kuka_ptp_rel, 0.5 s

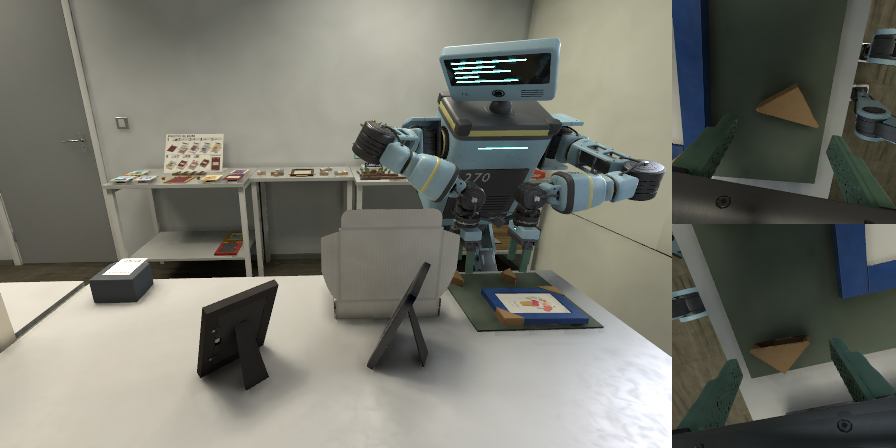R joints 128 44 -125 127 82 -61 -4, 374 -190 77, -2 4 -100, 100 -7 -3, 82. L joints 105 12 -99 110 74 -81 -1, 368 -18 69, 2 -4 -100, -98 18 -2, 84. Torso joints 410. Base. Camera 1326 -647 536, -94 7 -32, 8 100 0

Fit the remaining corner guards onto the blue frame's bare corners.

R: PTP_REL {A1 -0.06, A2 0.83, A3 -0.16, A4 2.69, A5 -1.70, A6 -0.72, A7 4.85}
R: GRIP(84.8)
L: PTP_REL {A1 0.18, A2 -0.88, A3 -0.35, A4 0.71, A5 -0.42, A6 -0.30, A7 -1.38}
